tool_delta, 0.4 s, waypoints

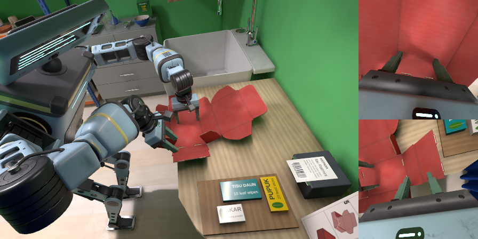R -95 552 450, 48 87 4, 4 2 -100, 44. L -51 645 658, 0 100 -2, -99 0 -11, 79. Base. Camera 1460, -10 69 71, 99 14 0

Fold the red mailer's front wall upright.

R509490513498506500500 L520490509500500505501 B500500500
